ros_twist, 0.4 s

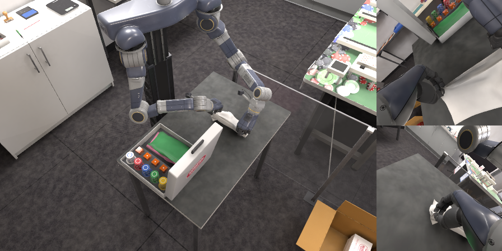R 279 91 53, -2 7 -100, -19 98 8, 0, tips 16 43 122, 23 56 124, 6 55 124, -10 43 56, -22 42 51. L 472 129 52, -2 7 -100, -19 98 8, 0, tips 16 -41 123, 24 -55 125, 7 -55 125, -10 -43 56, -22 -42 51. Base. Camera 1009 -620 1284, -48 36 -80, 62 79 -2

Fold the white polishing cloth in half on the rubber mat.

right_twist: {linear: {x: 0.012, y: -0.067, z: -0.053}, angular: {x: 0.07, y: 0.01, z: 0.00}}
right_gripper: {position: 0.000}
right_thumb: {thumb_x: 0.000, thumb_y: 0.000, thumb_z: 0.000}
right_index: {index_x: 0.000, index_y: 0.000, index_z: 0.000}
right_middle: {middle_x: 0.000, middle_y: 0.000, middle_z: 0.000}
right_ring: {ring_x: 0.000, ring_y: 0.000, ring_z: 0.000}
right_little: {little_x: 0.000, little_y: 0.000, little_z: 0.000}
left_twist: {linear: {x: 0.011, y: -0.068, z: -0.053}, angular: {x: 0.06, y: 0.01, z: 0.02}}
left_gripper: {position: 0.000}
left_thumb: {thumb_x: 0.000, thumb_y: 0.000, thumb_z: 0.000}
left_index: {index_x: 0.000, index_y: 0.000, index_z: 0.000}
left_middle: {middle_x: 0.000, middle_y: 0.000, middle_z: 0.000}
left_ring: {ring_x: 0.000, ring_y: 0.000, ring_z: 0.000}
left_little: {little_x: 0.000, little_y: 0.000, little_z: 0.000}
cmd_vel: {linear: {x: 0.000, y: 0.000}, angular: {z: 0.000}}
